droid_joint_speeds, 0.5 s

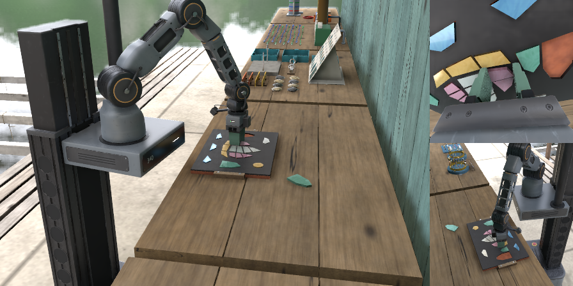R joints -52 43 109 0 28 -127, 321 338 852, 0 -1 -100, 0 100 -1, 39. Torso joints 554. Base. Camera 884 -1187 1506, -36 85 -38, 92 39 -2

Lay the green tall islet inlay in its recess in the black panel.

[0.00, -0.02, 0.01, 0.00, 0.01, 0.00, 0.43, 0.000, 0.000, 0.000, 0.000]
